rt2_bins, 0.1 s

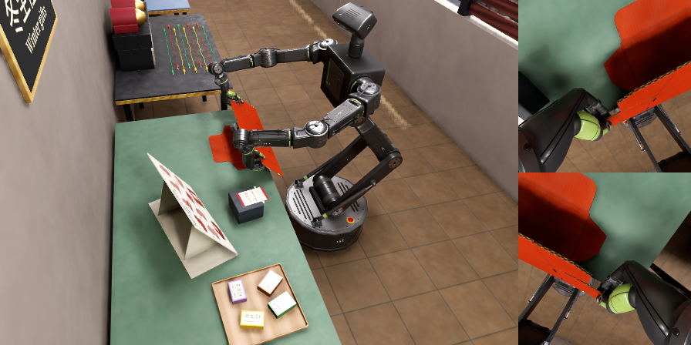R 496 -236 98, -85 26 -46, 47 0 -88, 0, tips 15 38 124, 21 52 126, 4 53 125, -13 51 121, -28 49 109. L 501 217 95, -84 -26 -48, -49 1 87, 0, tips 15 -41 124, 21 -55 125, 4 -56 124, -13 -56 122, -28 -53 109. Base. Camera 867 1430 1198, -20 -70 -68, -97 25 3

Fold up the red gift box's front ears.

0 127 128 129 128 128 128 255 128 128 128 128 128 128 128 128 128 128 128 128 128 128 128 128 128 129 128 128 128 255 128 128 128 128 128 128 128 128 128 128 128 128 128 128 128 128 128 128
